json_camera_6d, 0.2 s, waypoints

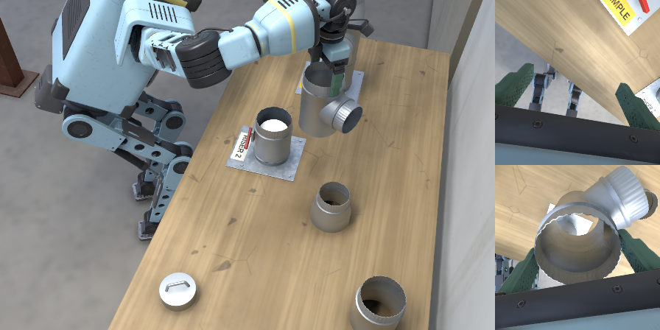R 187 -212 1288, 0 66 76, 35 71 -61, 100. L 74 -477 1622, -1 65 76, 23 74 -63, 110. Base. Camera 1160, 1 -65 -76
{"right": {"position": [0.187, -0.212, 1.288], "rotation": [0.937, -0.267, 0.227, 0.350, 0.707, -0.615], "gripper": 0.100}, "left": {"position": [0.074, -0.477, 1.622], "rotation": [0.972, -0.175, 0.157, 0.235, 0.740, -0.630], "gripper": 0.110}, "base": [0.000, 0.000, 0.000]}

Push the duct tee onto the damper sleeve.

{"right": {"position": [0.169, -0.220, 1.288], "rotation": [0.982, -0.145, 0.124, 0.191, 0.741, -0.644], "gripper": 0.085}, "left": {"position": [0.074, -0.477, 1.622], "rotation": [0.972, -0.175, 0.156, 0.235, 0.740, -0.630], "gripper": 0.110}, "base": [0.000, 0.000, 0.000]}
